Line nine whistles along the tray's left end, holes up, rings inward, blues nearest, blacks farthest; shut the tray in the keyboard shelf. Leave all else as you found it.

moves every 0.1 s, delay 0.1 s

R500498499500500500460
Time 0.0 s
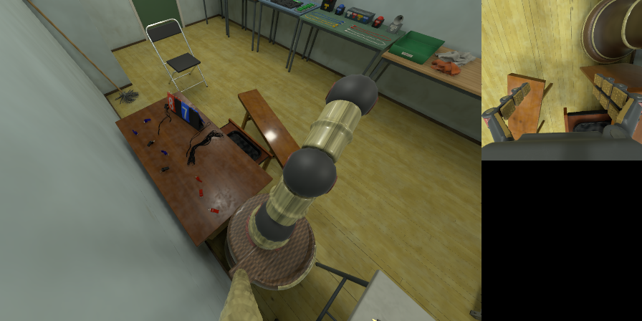C560 R596732378500600500422500437132e570569338

R496498502500500500460
R490498508500500500460
R478497519
R466496531500499500500
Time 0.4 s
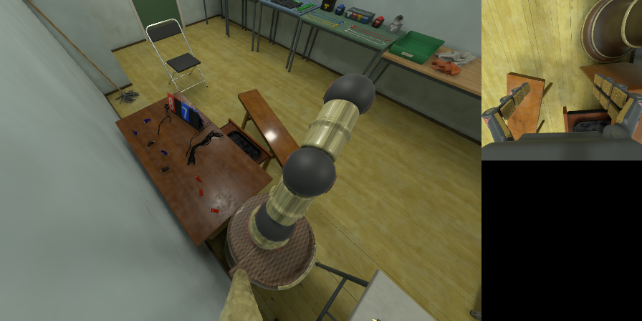C559 R593731380500600500422500437131e568569339

R456496540500499500460
R451497543501499500460
R450496545501499500464
R450496544
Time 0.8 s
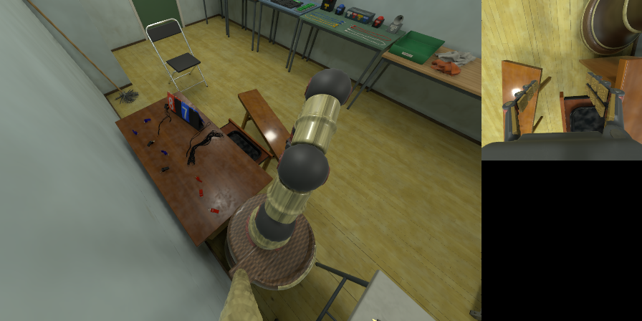C560 R574730398501600500423501436095e555571349

R450495545501499501500
R450496545
R450496546501498501500
R450496546
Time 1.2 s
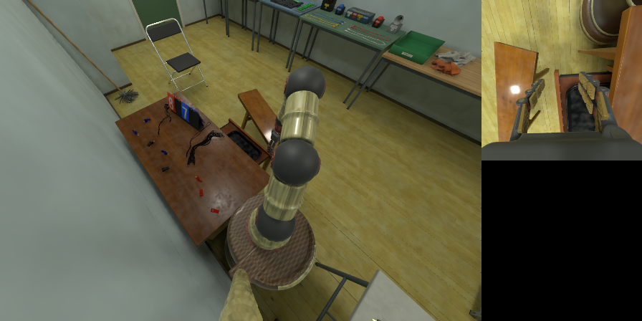C560 R553729417501600500424501435077e542575357

R450495545
R450495545500499501500
R450495545
R450496546501499501500
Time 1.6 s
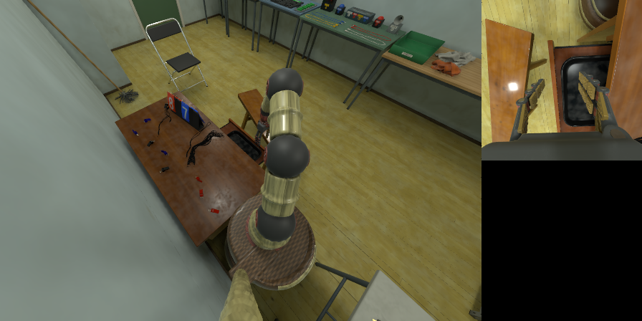C560 R533728435501600499425500434077e531581365

R456490539
R467481529501499501500
R481479517
R492487507
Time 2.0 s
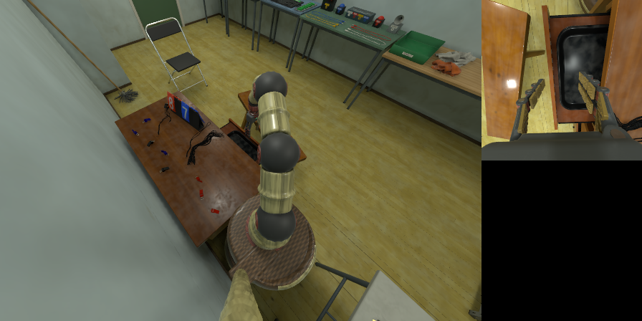C560 R520723448500600500425500433077e524585368

hold
hold
hold
hold
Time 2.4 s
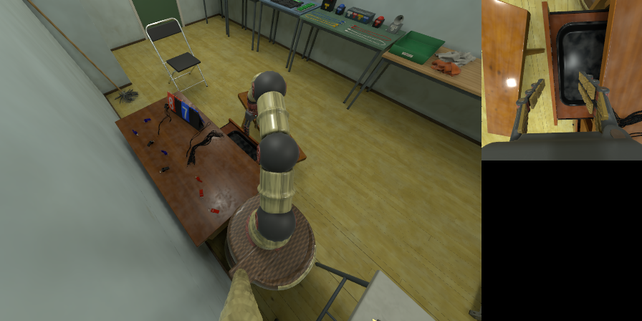C560 R519723448500600500425500433077e523585368

hold
R500497497
R500496497
hold
hold
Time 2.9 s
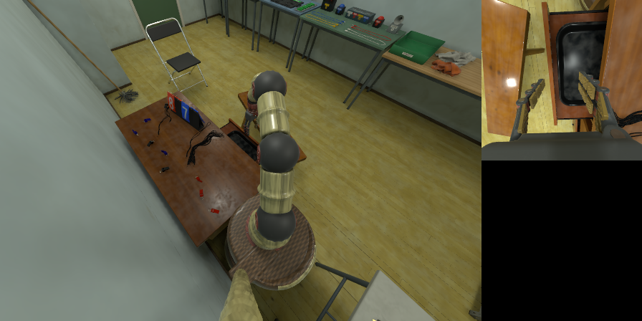C560 R519722448500600500425500433077e524584368

hold
R502514500500500500497
R505531502
R509545505
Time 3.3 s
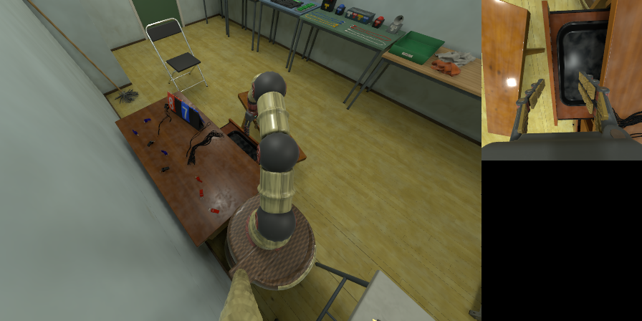C560 R520728449500600499425500433077e524589371

R511543509
R510533507
R507520504501501500500
R504507501
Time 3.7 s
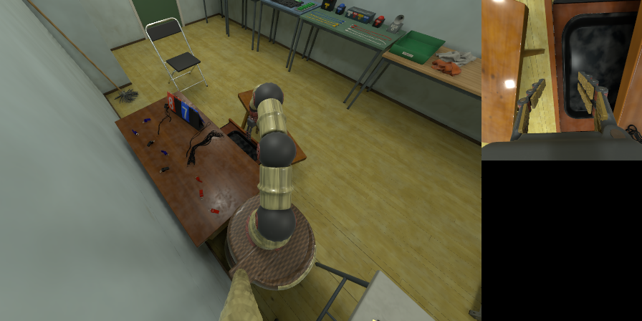C560 R523742451500600499425499433075e525599374

R501501499
hold
hold
hold
R500504500
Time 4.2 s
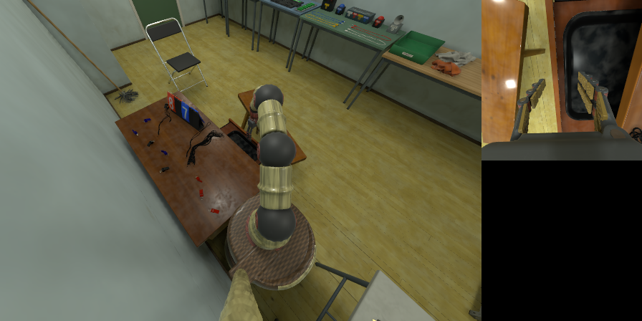C560 R524743452500600500425500434074e526602376

R500511500
R499521500
R498526501
R499528500
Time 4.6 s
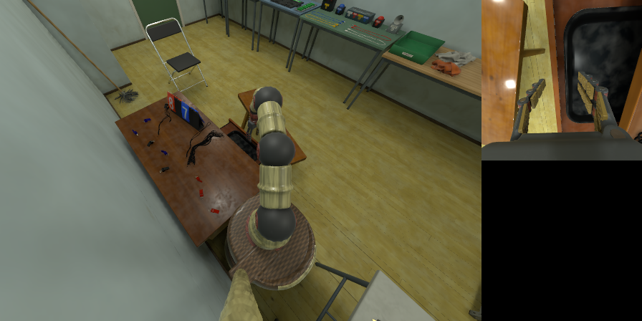C560 R523750453500600499425499434074e526608378

R500524500
R500516499
R500509499
R500503498
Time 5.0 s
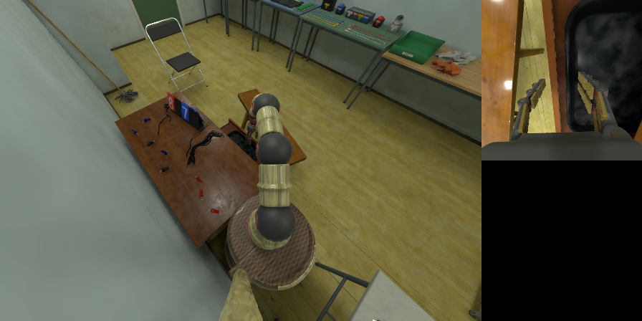C560 R523759453500600499425499434075e526614379

hold
hold
hold
R501498500
R503498502
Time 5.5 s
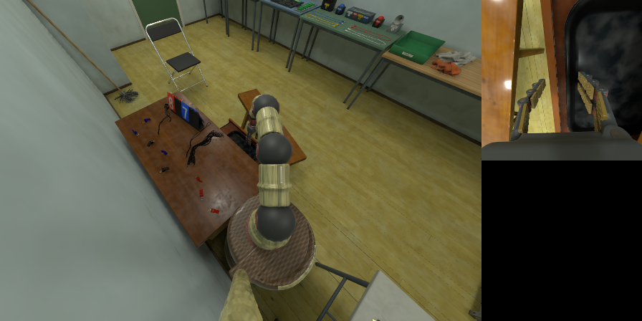C560 R523760453500600500425500434074e526615379

R506498505
R509498507
R511498509
R513498510
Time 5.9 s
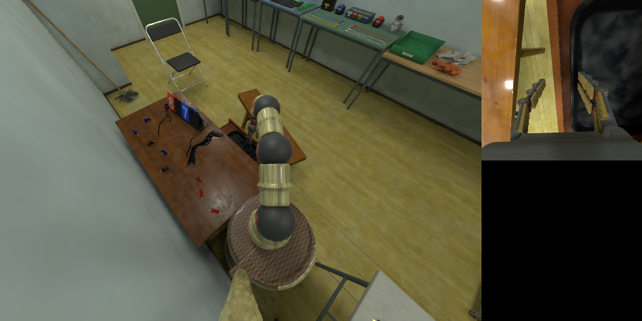C560 R526760455500600500425500434075e528617380

R516498513
R519498516
R522499518
R527498524
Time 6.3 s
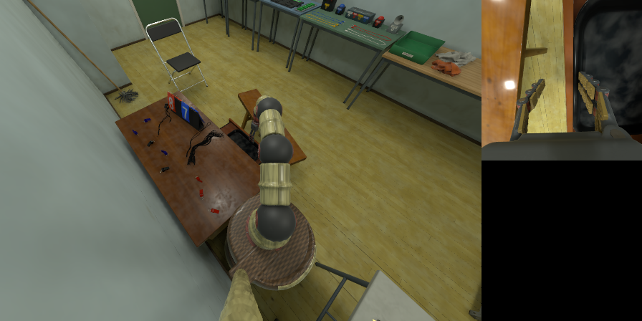C560 R532760461499600498425498434077e532623383

R529498525
R526498523
R519498517
R513498511503500498500
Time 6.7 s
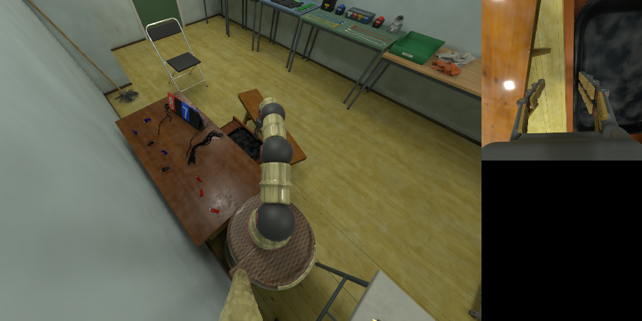C560 R540760468498600498425497434077e536629384

R507498506
hold
hold
R501495500
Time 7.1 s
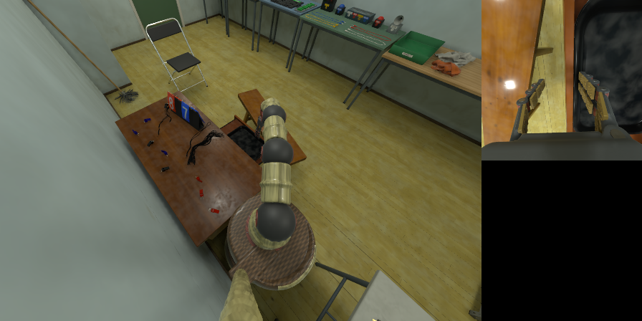C560 R543760470498600498426498433077e537632384

R498489498
R496476497
R490465493501498499467
R475461485501494499500
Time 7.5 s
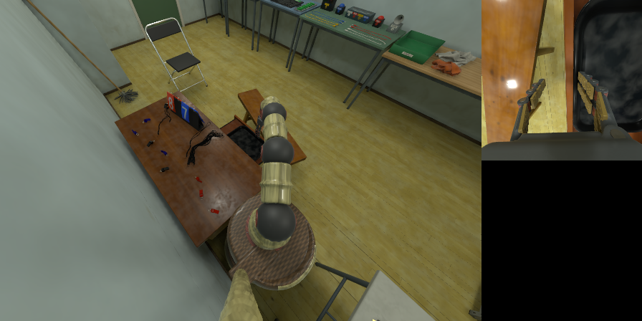C560 R541755469500600500425500433075e535622382

R460466475500491500500
R448470469499488500500
R445472468499487500500
R443473468499486500500
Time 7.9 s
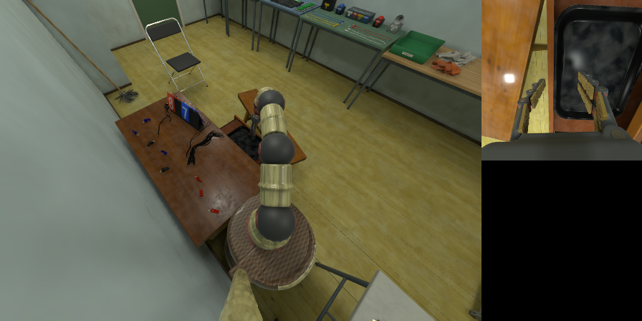C560 R525742460500600501435501424071e525603377

R443474467499486501500
R443476467499486501500
R442479466499486500500
R441483466499486500500
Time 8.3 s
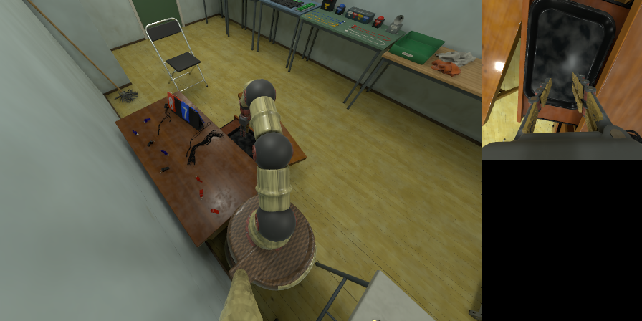C560 R503732447500600501451501413042e513590369

R440485467499486501500
R440488466499486501500
R440491465499486501500
R440494465499486500500
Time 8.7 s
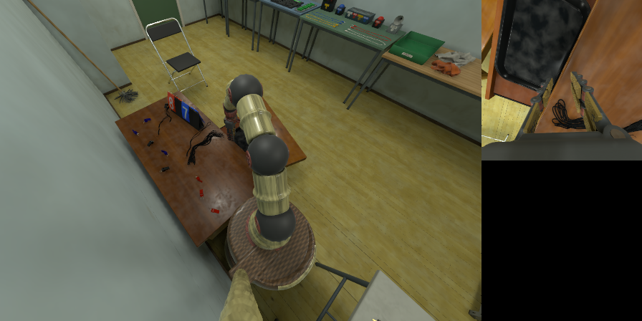C560 R482728436500600501467501406042e503584363

R439494466500487500500
R439495465500487501500
R439495465500486501500
R440495465499486501500
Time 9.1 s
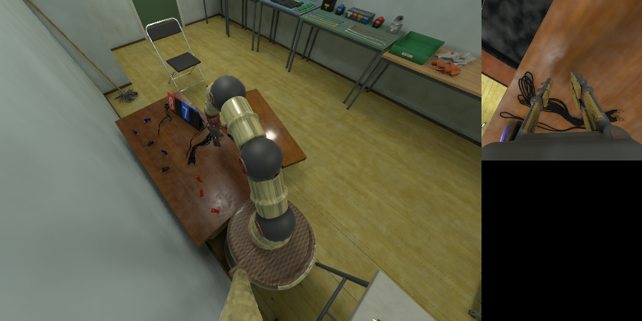C560 R455726420500600501487501401042e487581353

R440496465499486500500
R440495466499486501500
R440495465500486501500
R440495466500486501500
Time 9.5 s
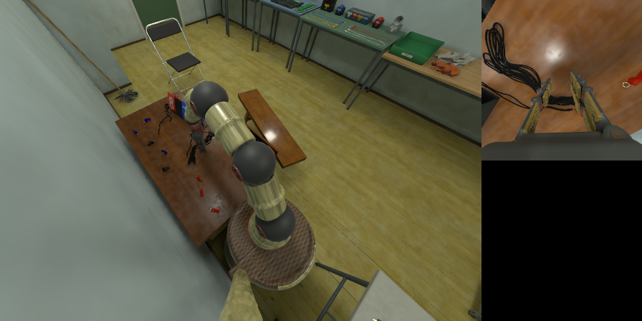C560 R433725408501600500505500400042e477581348

R440495466500486501500
R440495466499487501500
R440495466499487501500
R441495467499486501500
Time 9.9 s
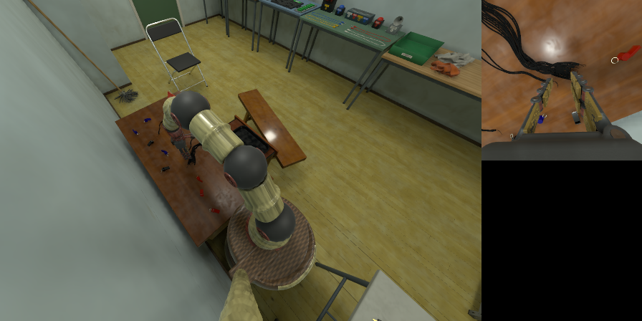C560 R406723393501600500526500403042e462584338

R441494467500486501500
R443495468500487501500
R447495470500488501500
R460496477499491501500
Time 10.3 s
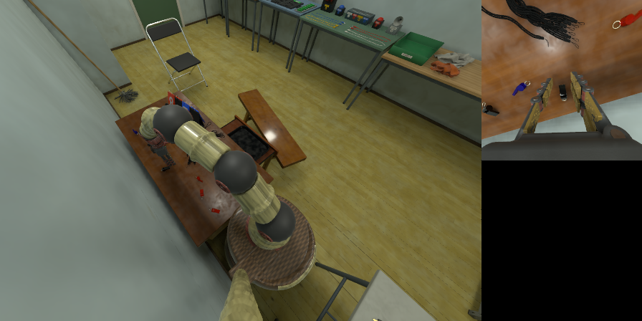C559 R382722379501600500544500410042e450590330

R474496485500494501500
R490497493500497501500
hold
hold
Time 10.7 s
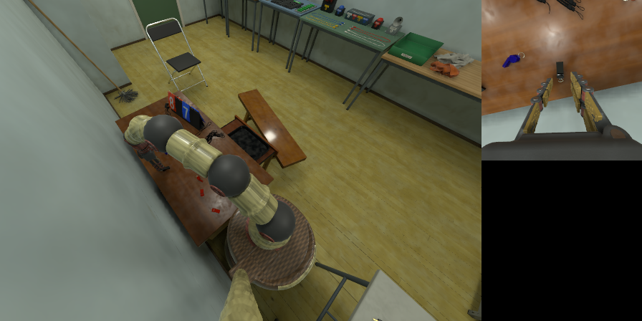C559 R373721374501600501550500414042e447592328

hold
hold
hold
R501498500
R502498501
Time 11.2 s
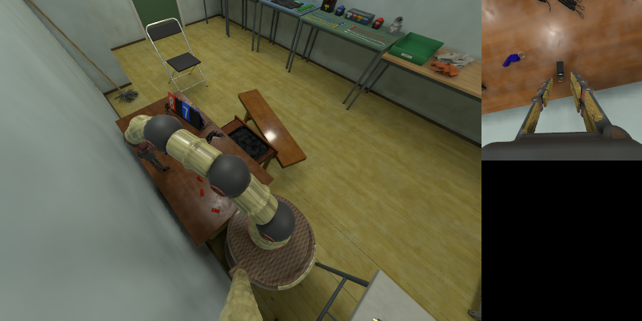C559 R373721374500600500550500414042e447592328

hold
R502498501
hold
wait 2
R502505500500500500491
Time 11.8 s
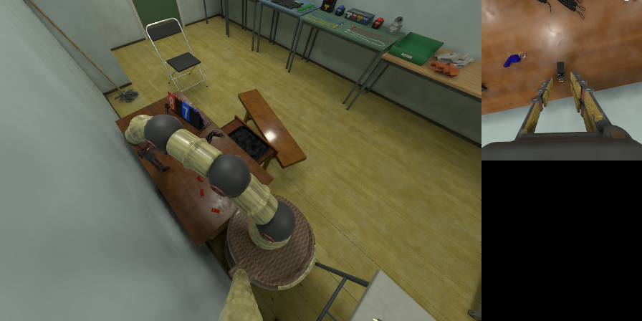C559 R373721374500600500550500414042e447592328

R503514501
R504523501
R503525501
R503520500
